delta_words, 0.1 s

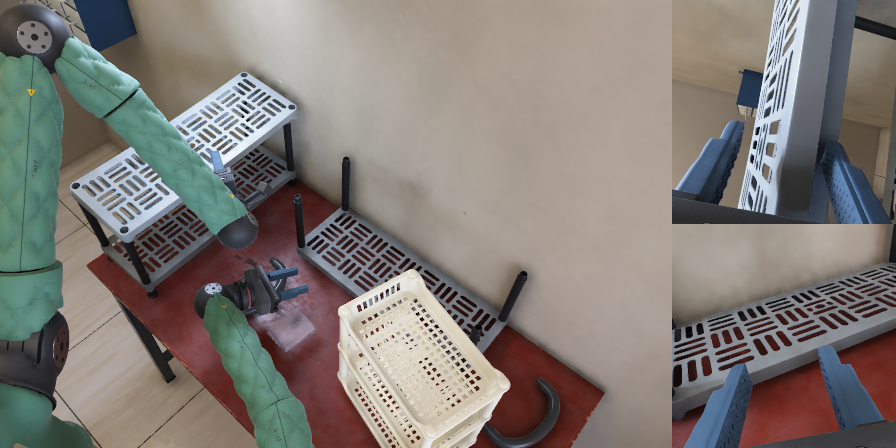R -89 1124 721, 87 23 43, 46 -9 -89, 50. L -276 937 919, -33 6 94, 5 100 -5, 58. Camera 1234, 0 78 62, 100 0 0

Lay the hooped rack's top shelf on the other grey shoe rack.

R right 0 L right 6 near 5 close 40
